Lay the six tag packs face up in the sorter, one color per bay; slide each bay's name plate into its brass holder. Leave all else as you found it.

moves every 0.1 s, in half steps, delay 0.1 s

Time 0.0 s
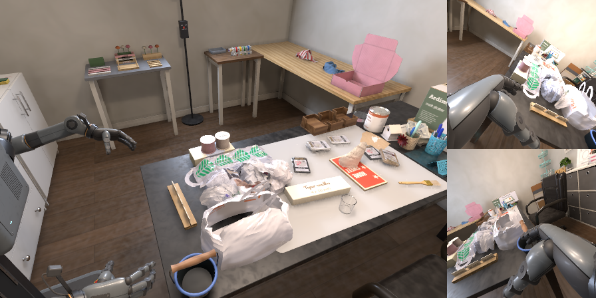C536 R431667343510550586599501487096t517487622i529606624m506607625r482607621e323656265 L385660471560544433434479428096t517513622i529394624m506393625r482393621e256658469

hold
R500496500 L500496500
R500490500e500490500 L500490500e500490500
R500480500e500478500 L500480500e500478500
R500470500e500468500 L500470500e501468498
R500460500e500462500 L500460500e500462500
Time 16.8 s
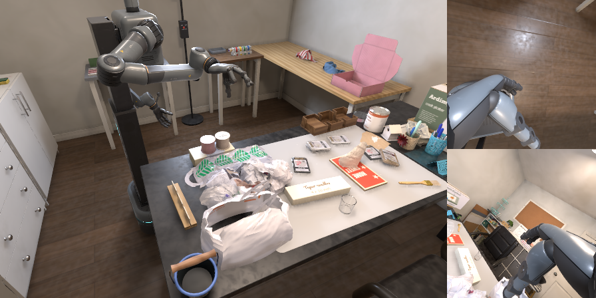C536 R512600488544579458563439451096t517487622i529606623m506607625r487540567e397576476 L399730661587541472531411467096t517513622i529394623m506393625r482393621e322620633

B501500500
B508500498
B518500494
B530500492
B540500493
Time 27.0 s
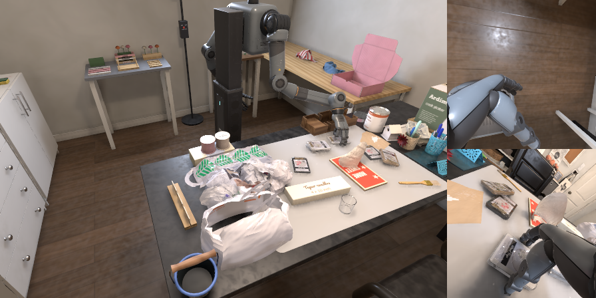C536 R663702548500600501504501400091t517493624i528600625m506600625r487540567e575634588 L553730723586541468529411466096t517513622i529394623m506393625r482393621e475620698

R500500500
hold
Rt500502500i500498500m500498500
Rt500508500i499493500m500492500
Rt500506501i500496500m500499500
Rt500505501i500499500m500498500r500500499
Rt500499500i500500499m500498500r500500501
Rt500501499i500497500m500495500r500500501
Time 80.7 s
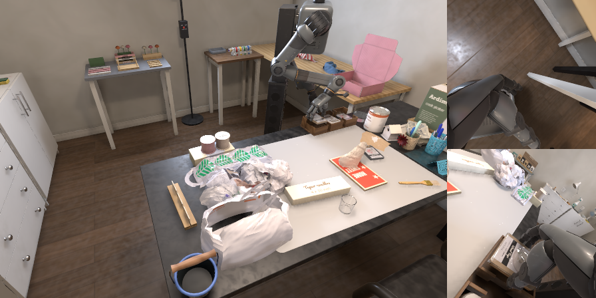C536 R638684578499600500407499463075t516502624i528594625m506594625r486542556e580621618 L690730692538541417496411455096t517513622i529394623m506393625r482393621e617620729

R500522500
R500516500
R500510500
R500506500t502515501i500494501
hold
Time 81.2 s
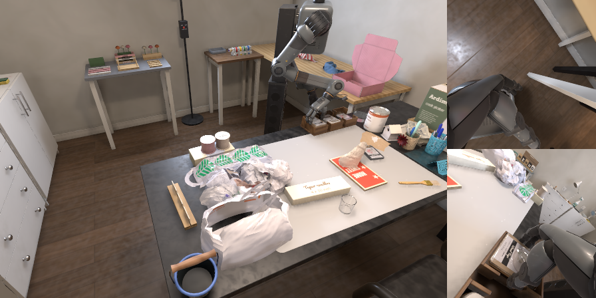C536 R638690578499600500407499463075t516502624i528594625m506594625r486542556e581622618 L690730692538541417496411455096t517513622i529394623m506393625r482393621e617620729

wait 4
Rt500510501i500496501m500495500
Rt500502500i500499500m500499500
Rt500499500i500501500m500501500
Rt500499500i500502500m500501500
Rt500498500i500502500m500502500
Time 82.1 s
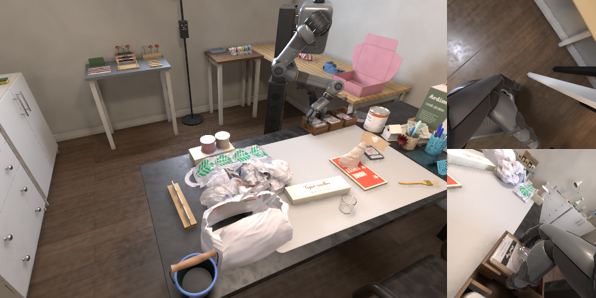C536 R638690578499600500407499463078t517501624i528595625m506595625r486542556e581622618 L690730692538541417496411455096t517513622i529394623m506393625r482393621e617620729

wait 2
Rt500499500i500501500m500502500r500499503
R500494500t500498500r500498506
R502474500t500497500i500501500r500498508e493498497
R509458491497502496500e497500494
R531456465493504491500i500501500r500500504e512512488
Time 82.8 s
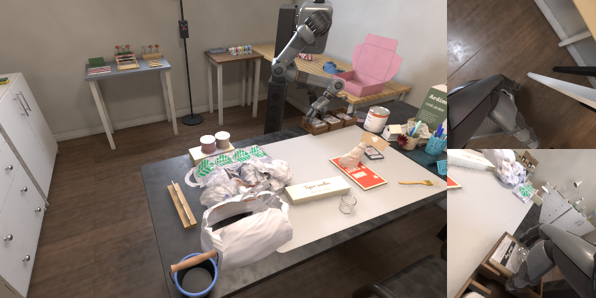C536 R638688578499600500407499463084t517497624i528598625m506598625r487540562e581622618 L690730692538541417496411455096t517513622i529394623m506393625r482393621e617620729

R554462441488508486500t500499500r500500503e533524479
R570472427483508480500e546532473
R575482422481508479500e552534468
R576484417481510479500e557534463
R576488417485510482500e564530458
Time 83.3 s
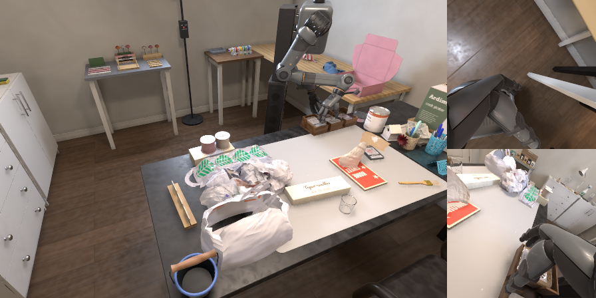C536 R653679562513598488406509468087t516495624i528599625m506598625r487540567e590628612 L690730692538541417496411455096t517513622i529394623m506393625r482393621e617620729

R577498419490510489500e575530450
R576508417497510496500e590528442
R578520417507510505500e605520433
R578528415512510512500e616510423
R576534415515510516500e621496419
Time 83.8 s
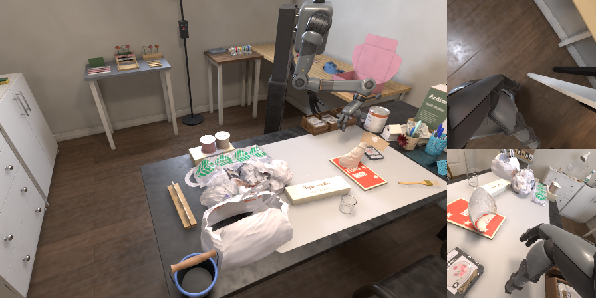C536 R674679539518597482404513477087t516495624i528599625m506598625r487540567e613636597 L690730692537541417496411455096t517513622i529394623m506393625r482393621e617620729

R576536417517508516500e623480416
R573534422517508516500
R560528432516508514500
R542520455511506508500
R524512474505502505500
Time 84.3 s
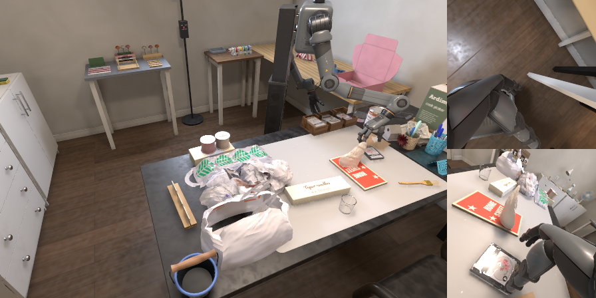C536 R693689519501600496401501486087t516495624i528599625m506598625r487540567e646629575 L690730692538541417496411455096t517513622i529394623m506393625r482393621e617620729

hold
R502500498
hold
hold
hold
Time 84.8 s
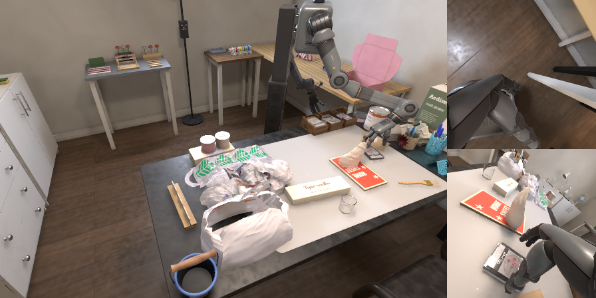C536 R696690515499600499401499487087t516495624i528599625m506598625r487540567e652625572 L690730692538541417496411455096t517513622i529394623m506393625r482393621e617620729

R498524502502500500500t500498500i500502500m500502500
R496546503504500497500
R498548500
R500538500
R500526500
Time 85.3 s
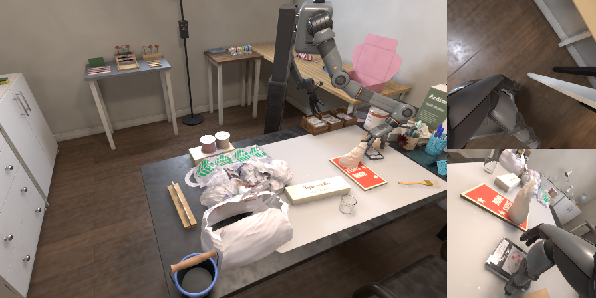C536 R696698516500600500401500487090t516493624i529601625m506600625r487540567e654624571 L690730692538541417496411455096t517513622i529394623m506393625r482393621e617620729

R500516500
hold
Rm500501500
hold
hold
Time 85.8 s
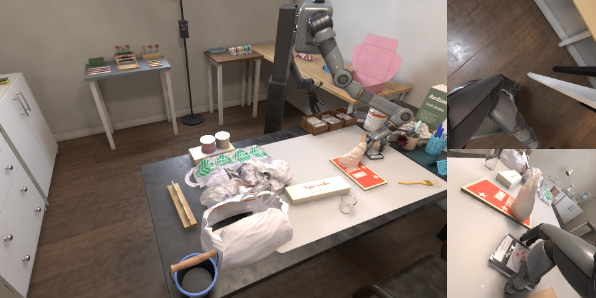C536 R696702516500600500401500487090t516493624i529601625m506600625r487540567e656622571 L690730692538541417496411455096t517513622i529394623m506393625r482393621e617620729

Rt500505500i500495500m500495500
Ri499490500m500489500
Ri499491500
Rt500504500i500497500m500496500
Rt500501500i500502499
Rt500508501i500499500m500498500r500500499
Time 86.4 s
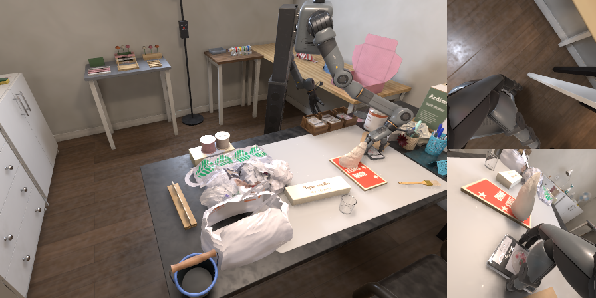C536 R696702516500600500401500487078t516497623i528592625m506592625r487540567e656623571 L690730692538541417496411455096t517513622i529394623m506393625r482393621e617620729

Rt501514501i500495500m500493499r500500497
Rt501518501i499492501m500491499
Rm500490499r500500497
Rt501518500i499491500m500489499r500500497
R500488502r500500497
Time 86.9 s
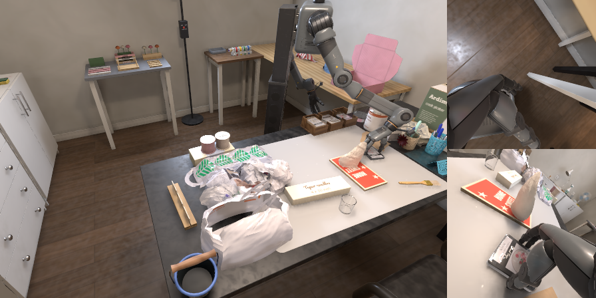C536 R696702516500600500401500487075t517500624i528592625m506592625r487540563e656622571 L690730692538541417496411455096t517513622i529394623m506393625r482393621e617620729

R501466504500496500500r500500497
R500448514496482499500r500500497
R499438535487462496500
R496438551483448493500r500501498e397548542
R495440557482440491500
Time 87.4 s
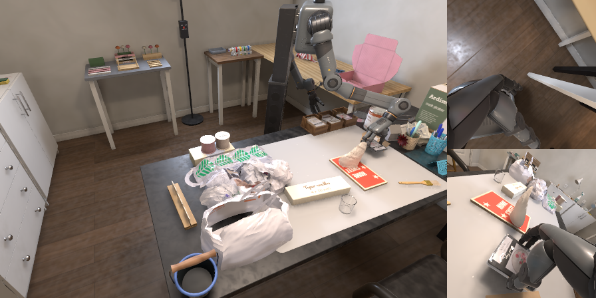C536 R696690520503600494405501469075t517500624i528591625m506591624r487540559e646629576 L690730692537541417496411455096t517513622i529394623m506393625r482393621e617620729

R495444561481436493500
R497446559481436493500t500517501i500493501m500491500r500501499
R497448559481434493500
R495452559481434493500e396492492
R495460559483434495500e402482479
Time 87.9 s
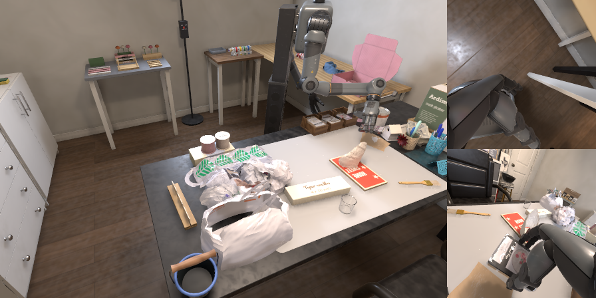C536 R695674535519597482439497421075t516500624i528592625m506592625r487542557e617635583 L690730692537541417496411455096t517513622i529394623m506393625r482393621e617620729

R495468559484434498500e409474472
R497476557484434500500e418468466
R497484557484434502500e425464461
R495490557484436504500t502518501m500490499r500501499e434460455
R495494557485436506500e446454452
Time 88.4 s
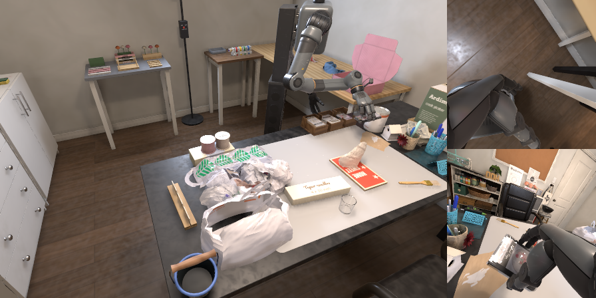C536 R694667553531593481501480402075t516500624i528592625m506592625r487542557e589625572 L690730692538541417496411455096t517513622i529394623m506393625r482393621e617620729

R497498557485434508500e458452448
R499500557485434508500e465450445
R498500555487434510500e477450443
R498498553490434512500e485448442
R498496553490436514500e497448440
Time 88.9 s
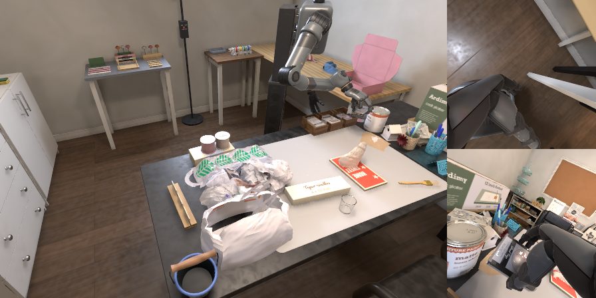C536 R694666567533594488554471421075t517500624i528592625m506592625r486543556e582615561 L690730692538541417496411455096t517513622i529394623m506393625r482393621e617620729

R500494553492436515500e507448438
R502492550494436515500e517450439
R502490550495436517500e529450437
R502488550495436521500e541450437
R504488550495436521500e554452441
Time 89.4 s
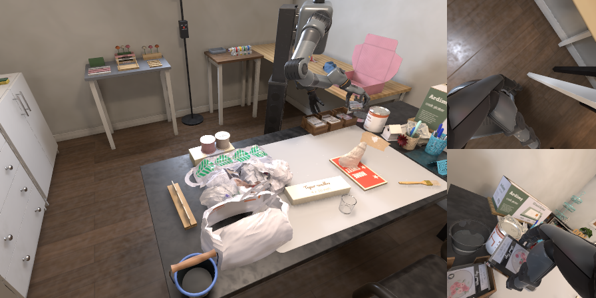C536 R693664582523597497592477469075t517500624i528592625m506592625r486543556e585602545 L690730692538541417496411455096t517513622i529394623m506393625r482393621e617620729

R505492548495438521500e564456446
R505496546495440521500
R505506544497446521500
R504520538499452518500
R504546528498466512500
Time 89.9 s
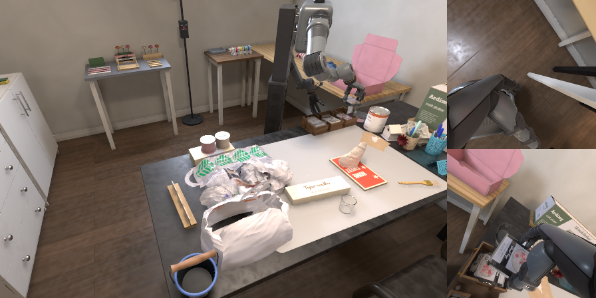C536 R692664596504600501597496524075t517500624i528592625m506592625r486543556e601592532 L690730692538541417496411455096t517513622i529394623m506393625r482393621e617620728

R502576514499482506500
R501580506500492502500
R498560502
R500534500500500500500
hold
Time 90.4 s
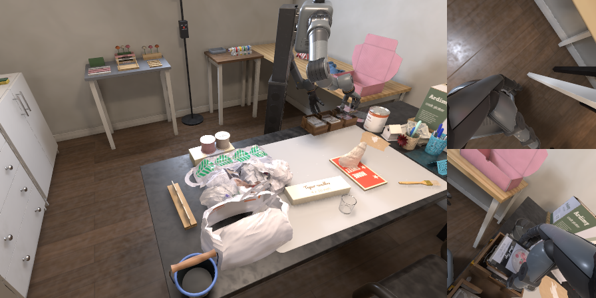C536 R692681599500600500593500536075t517500624i528592625m506592625r486543556e607600534 L690730692538541417496411455096t517513622i529394623m506393625r482393621e617620729

hold
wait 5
R502500500
Rt500517500i500492500
hold
hold
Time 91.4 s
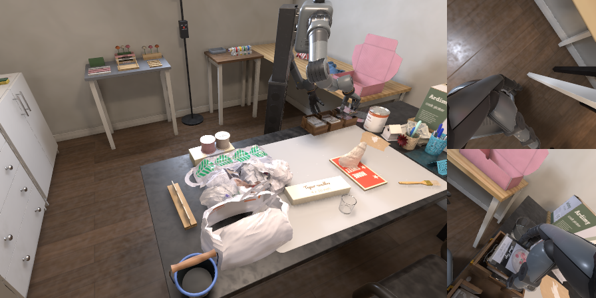C536 R693682599500600500593500536075t516500624i528591625m506592625r486543556e607601535 L690730692538541417496411455096t517513622i529394623m506393625r482393621e617620729

R495500509504498497500
R490504516505498495500
R492512511
R499518504
R502526500
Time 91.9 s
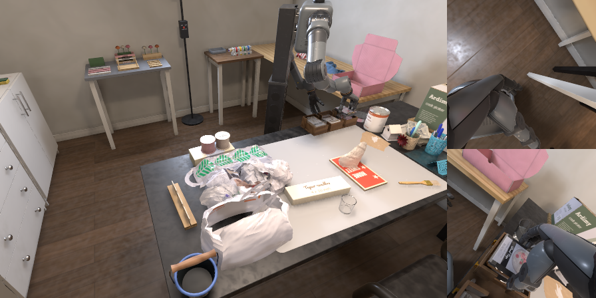C536 R692684601502600502593497537075t516500624i528591625m506591625r486543556e605603536 L690730692538541417496411455096t517513622i529394623m506393625r482393621e617620729

R500532500
R498526500e503510506
R500516500
R500508500
R500504502
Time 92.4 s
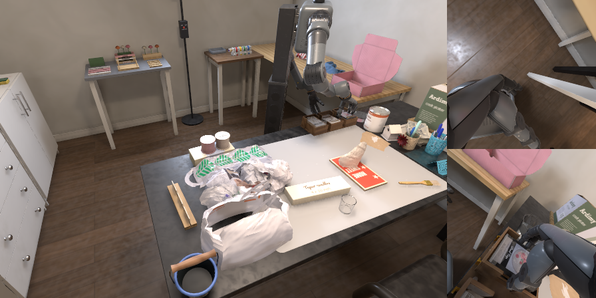C536 R692690601502600502593497537075t516500624i528591625m506591625r486543556e605605538 L690730692538541417496411455096t517513622i529394623m506393625r482393621e617620729

R500502500
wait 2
Rt501509501i500496501m500495500
Rt500501500i500499500m500499500
Rt500499500i500501500m500501500
Rt500499500i500502500m500502500
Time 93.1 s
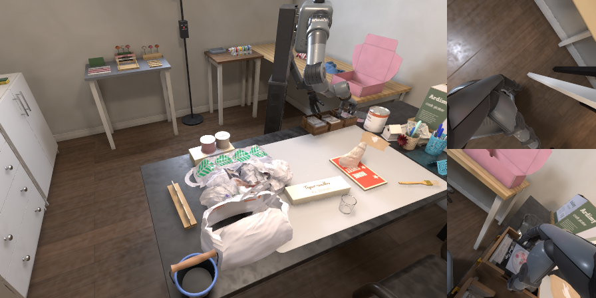C536 R692690601502600502593497537077t516499623i528592625m506592625r486543556e605606538 L690730692538541417496411455096t517513622i529394623m506393625r482393621e617620729

Rt500498500i500503500m500502500
R500500500t500498500i500503500m500503500
Rt500496500i500505500m500505500r500499504
Rt501498500r500497506
Rr500497507
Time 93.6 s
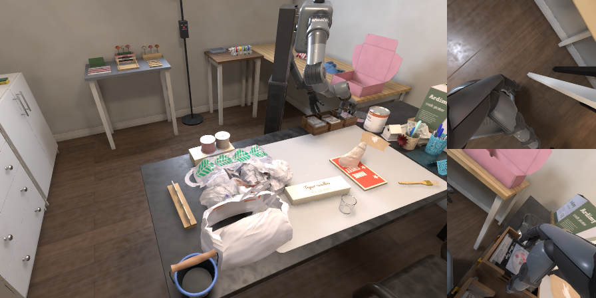C536 R692690601502600502593497537086t516495623i528597625m506597625r487542558e605606538 L690730692538541417496411455096t517513622i529394623m506393625r482393621e617620729

Rr500499506
Rr500500504
Rr500500503
R500486500m500502499
R500462500
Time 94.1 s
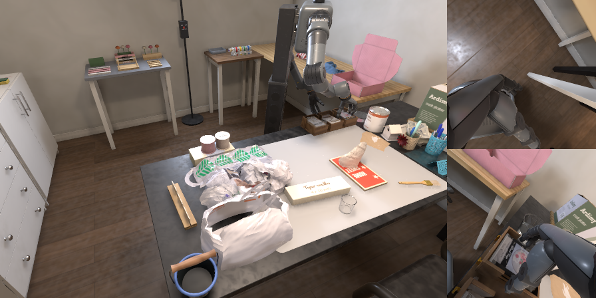C536 R692690601502600502593497537087t517495623i528599625m506598625r487540566e605606538 L690730692538541417496411455096t517513622i529394623m506393625r482393621e617620729

R500444500
R502438500
R502452500m500499500
R500476500
R500494500
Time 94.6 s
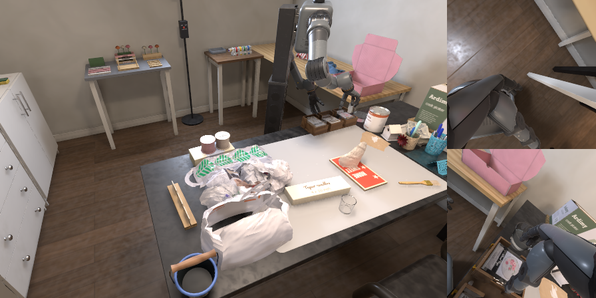C536 R692677601502600502593497537088t517495623i528599625m506599624r487540566e606599534 L690730692538541417496411455096t517513622i529394623m506393625r482393621e617620729

hold
hold
Re491508505
R500500502e471524523
Re453538538
R498500502e449542548
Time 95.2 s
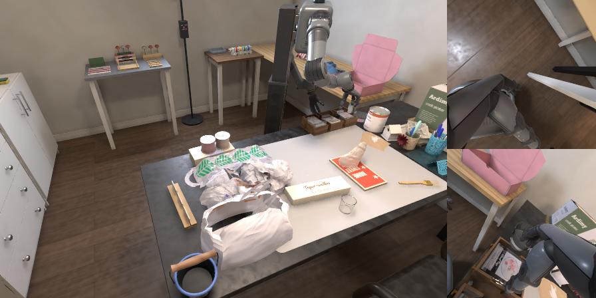C536 R692677601502600502593497537087t517495623i528599625m506599624r487540566e603601536 L690730692538541417496411455096t517513622i529394623m506393625r482393621e617620729

R498500502500498500500e448544555
Re449544563
Re452544570
R500502502e455542578
Re460542585
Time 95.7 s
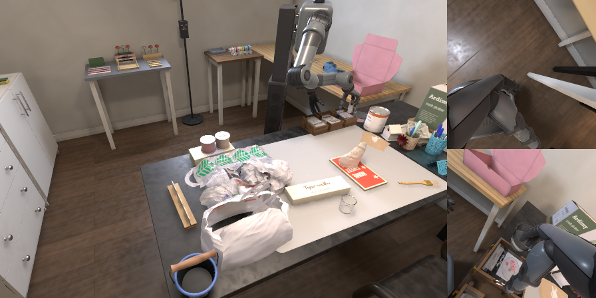C536 R692677601502600503593497538087t517495623i528599625m506599624r487540566e590612551 L690730692537541417496411455096t517513622i529394623m506393625r482393621e617620729

R498500502e464540593
Re471536600
Re478532607
R500500502500500500500e487528613
Re495520600
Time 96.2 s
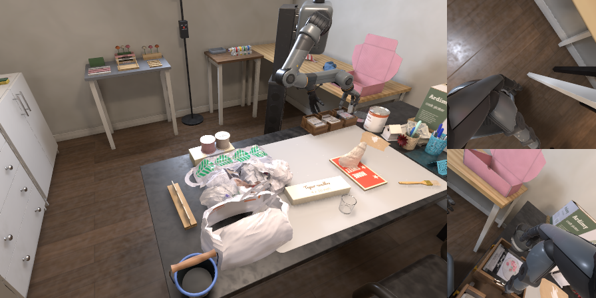C536 R692677601503600503593496537087t517495623i528599625m506599624r487540566e580624583 L690730692538541417496411455096t517513622i529394623m506393625r482393621e617620729

hold
hold
hold
hold
R497498496e500498502
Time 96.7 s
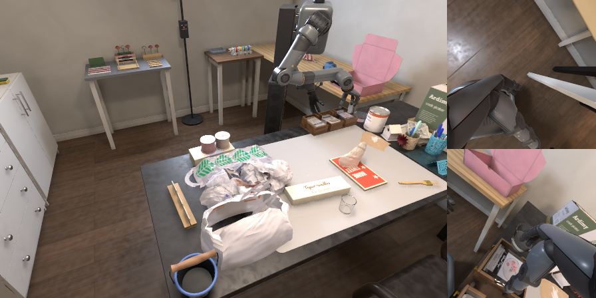C536 R692677601503600503593497537087t517495623i528599625m506599624r487540566e580625589 L690730692537541417496411455096t517513622i529394623m506393625r482393621e617620729

R488492477500496500500e492492487
R479484453500494502500
R464476423498492502500
R452470400498488500500
R449466391500486500500e462442423
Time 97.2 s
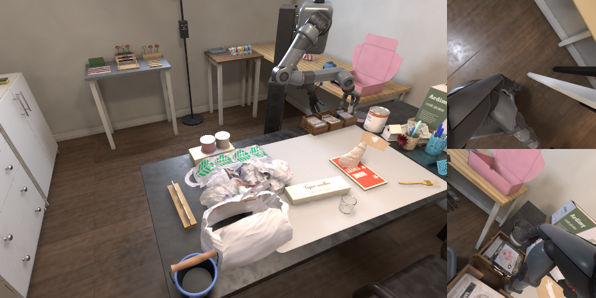C536 R687674591502600502591498541087t517495623i528599625m506599624r487540566e576621582 L690730692538541417496411455096t517513622i529394623m506393625r482393621e617620729

R448464389500486502500e465438432
R449464393500486502500e471438444
R449464393498486502500e475442453
R449464391498488502500e482450462
R449464391500488502500e487458470
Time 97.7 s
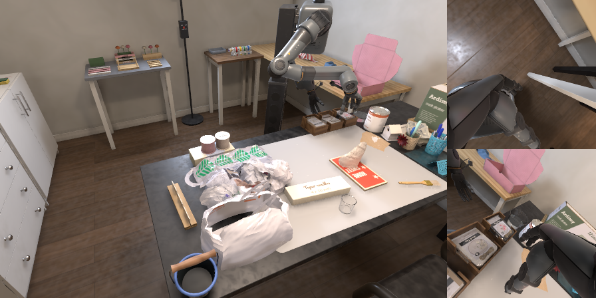C536 R673664562501600501585499553087t517495623i528599625m506599624r487540566e567605565 L690730692538541417496411455096t517513622i529394623m506393625r482393621e617620729

R447462395498488502500e492466477
R448458399494488503500
R445450407490488502500
R443440418484490500500
R438430427478490499500
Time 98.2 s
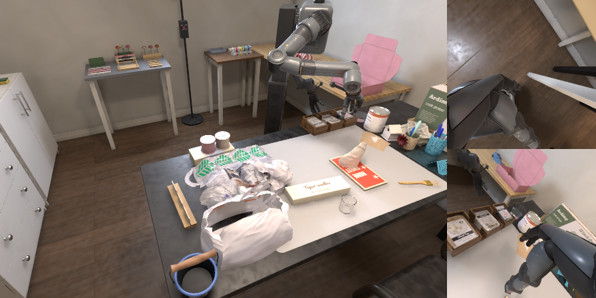C536 R658653533501600496578502562087t517495623i528599625m506599624r487540566e564595560 L690730692538541417496411455096t517513622i529394623m506393625r482393621e617620729

R435422433471492498500
R434418439469492499500e479502536
R436418439469492499500e492526538
R438422441471492498500e500528528
R443430446474494500500e497510517
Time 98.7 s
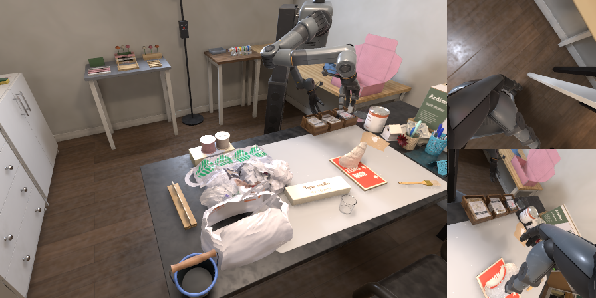C536 R640632514504596471573517566087t517495623i528599625m506599624r487540566e558593567 L690730692538541417496411455096t517513622i529394623m506393625r482393621e617620729

R459450460480496501500
R476468475486498500500
R488484488
hold
hold
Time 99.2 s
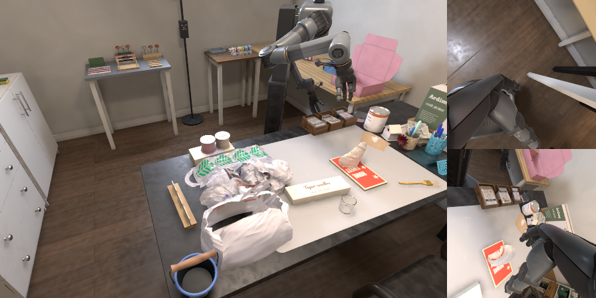C536 R630620505506590456571527565087t517495623i528599625m506599624r487540566e557593570 L690730692538541417496411455096t517513622i529394623m506393625r482393621e617620729

hold
hold
B500500500
B497500503
B490500508
B483500514
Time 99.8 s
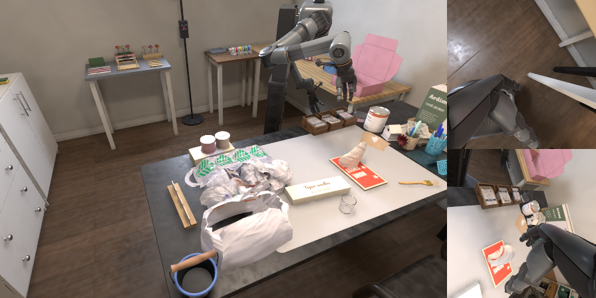C536 R632620505506590456570527566087t517495623i528599625m506599624r487540566e557593570 L689730693538541417497411455096t517513622i529394623m506393625r482393621e616620729

B476500515
B469500517
B462500520
B456500526
B451500533
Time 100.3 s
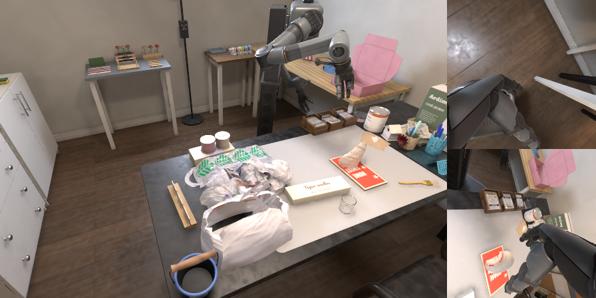C536 R631620511510590457563527573087t517495623i528599625m506599624r487540566e552593568 L669730704547541421502411455096t517513622i529394623m506393625r482393621e595620732

R498498502 B446499539
R500500502 B441499545
R500500500 B437499548
B434499551
L498498500 B432498556
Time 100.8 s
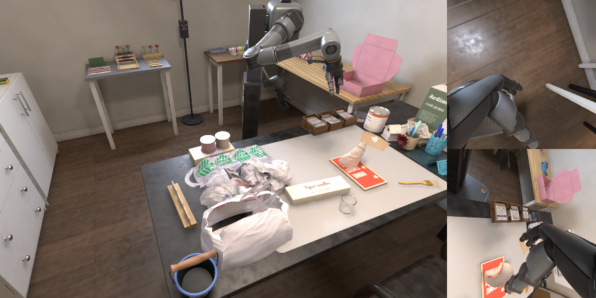C536 R624620522518590459550527582087t517495623i528599625m506599624r487540566e537593564 L629730718559541430509411456096t517513622i529394623m506393625r482393621e553620734

B430498560
B430497561
L500500500 B429497560
R500500500500498500500 B429497561
B430497558
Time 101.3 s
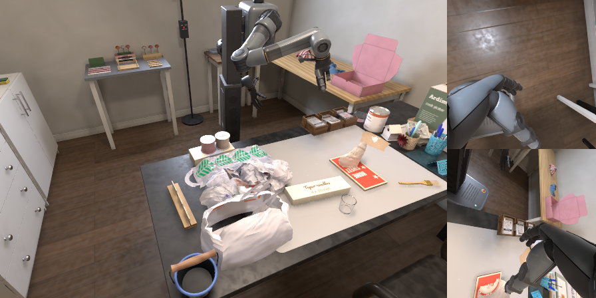C536 R616619535526590464530527591087t517495623i528599625m506599624r487540566e521593556 L576730727573541445519411459096t517513622i529394623m506393625r482393621e500620725

B432497558
B434497556
R504502497 B437497553
L503500499 B441497550
B446498545
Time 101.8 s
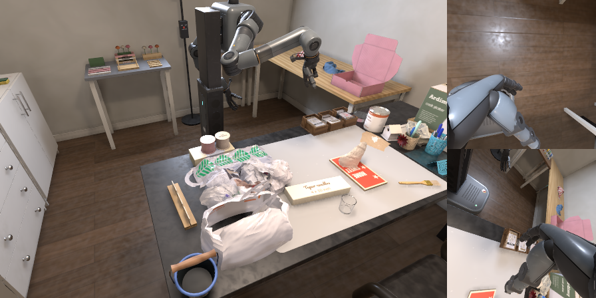C536 R606619544533590471510527596087t517495623i528599625m506599624r487540566e509593546 L527730724583540462527411464096t517513622i529394623m506393625r482393621e452620706

B451498540
B457498536
B463499531
B470499524
R502500501 B476499519
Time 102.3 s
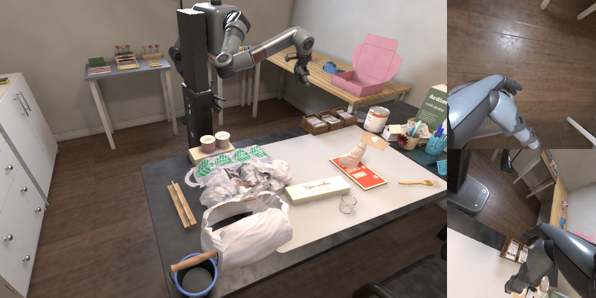C536 R598619549537590476496527596087t517495623i528599625m506599624r487540566e501593537 L495730716588540474532411468096t517513622i529394623m506393625r482393621e421620687

B483499514
R501500499500502500500 B491499507
hold
L504502501
hold
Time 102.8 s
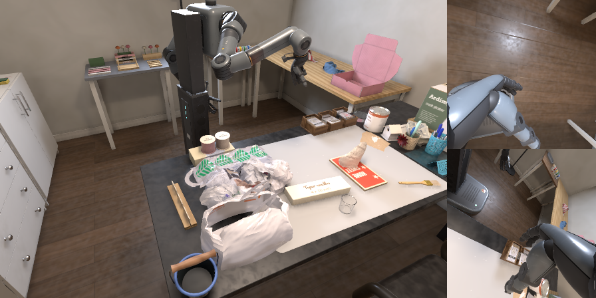C536 R595619549538590477494527596087t517495623i528599625m506599624r487540566e498593534 L487730714588541477533411469096t517513622i529394623m506393625r482393621e413620681

L500500500
R497500500
hold
hold
hold
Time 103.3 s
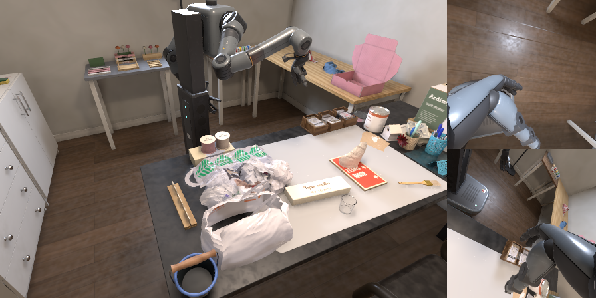C536 R595620550538590477494527596087t517495623i528599625m506599624r487540566e499593534 L487730714588541477533411469096t517513622i529394623m506393625r482393621e413620681

hold
hold
B499500500
B495500500
B490500500
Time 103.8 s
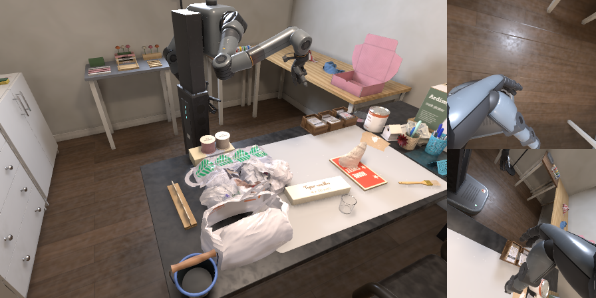C536 R596620550538590477494527596087t517495623i528599625m506599624r487540566e499593534 L487730714588541477533411469096t517513622i529394623m506393625r482393621e412620680

B483500500
B477500499
B471500498
B465500497
B459501498
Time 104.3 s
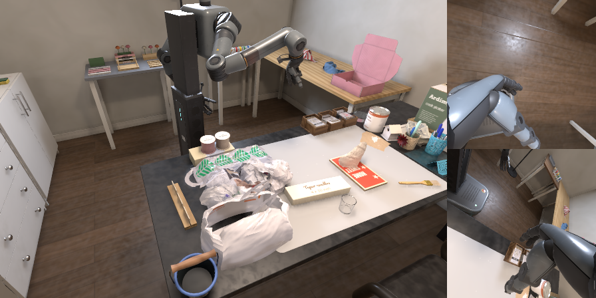C536 R587620546538590477492527596087t517495623i528599625m506599624r487540566e492593529 L476730708589541478533411469096t517513622i529394623m506393625r482393621e403620674

B454501500
B450501501
B446500503
B442500504
B438500505
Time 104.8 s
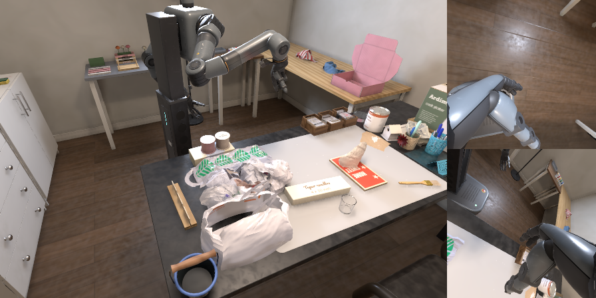C536 R565620532538590478491527596087t517495623i528599625m506599624r487540566e471593515 L453730693589541479534411470096t517513622i529394623m506393625r482393621e382620660

B435500504
B432500505
B429500506
B427500506
B427500507
